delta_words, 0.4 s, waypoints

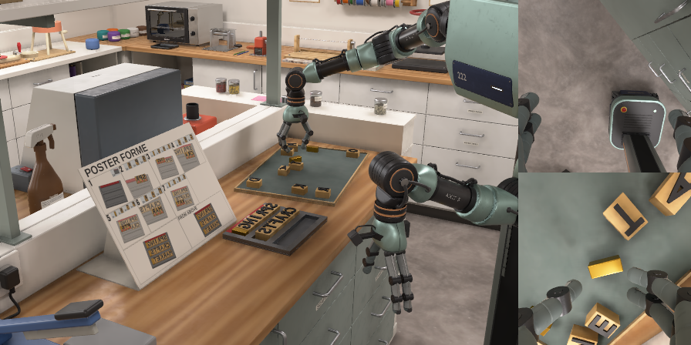R 123 696 2066, 0 100 0, -93 0 -37, 45, tips 0 -32 146, 12 31 147, -12 31 147. L 245 653 1085, 0 100 0, -29 0 96, 126, tips 0 75 145, 12 -74 147, -12 -74 147. Base. Camera 760, 0 36 93, 100 0 0

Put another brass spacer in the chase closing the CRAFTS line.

R left 1 down 8 near 2 tipaway 0 open 4t500498500i500501500m500502500 L near 1 B500500500
